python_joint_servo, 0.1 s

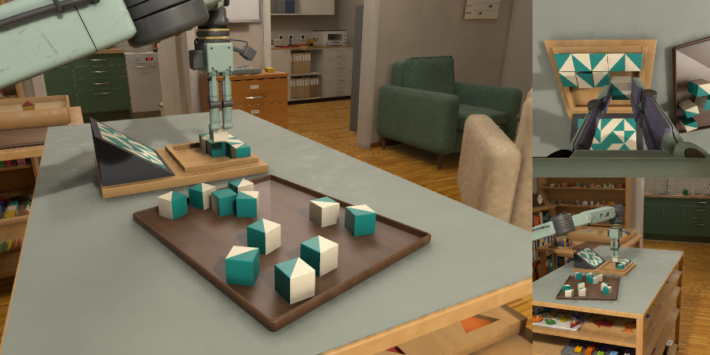R joints 14 109 -88 81 -72 95 69, 728 273 109, 0 0 -100, -1 -100 0, 31. Torso joints 579. Base. Camera 472 -538 272, 38 86 -33, 91 -41 -2
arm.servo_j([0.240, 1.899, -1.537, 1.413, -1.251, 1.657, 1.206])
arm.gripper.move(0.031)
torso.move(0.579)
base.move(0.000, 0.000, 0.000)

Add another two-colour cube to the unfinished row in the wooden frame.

arm.servo_j([0.234, 1.893, -1.541, 1.414, -1.257, 1.650, 1.202])
arm.gripper.move(0.028)
